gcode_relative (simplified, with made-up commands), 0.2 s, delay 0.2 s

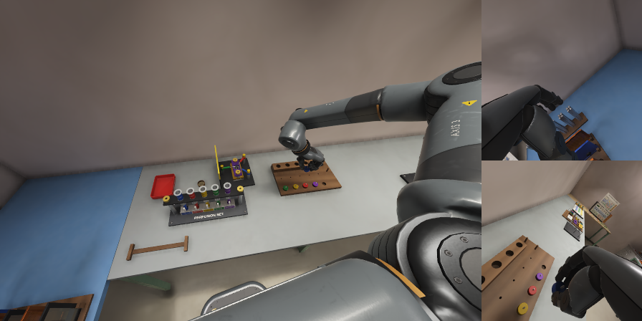R 468 -424 187, -3 -5 -100, -22 -97 5, 16, tips 17 31 122, 25 64 124, 6 64 123, -13 42 57. L 346 602 356, 0 1 -100, -23 -97 -1, 96, tips 17 13 122, 29 -106 123, 6 -107 125, -18 -107 121. Base. Head -17 48. Camera 125 -23 720, 64 -20 -74, -30 -95 0

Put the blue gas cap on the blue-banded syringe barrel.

T1 G91 G1 X4.6 Y54.9 Z7.4 A0.2 B-0.3 C10.1 S1.7
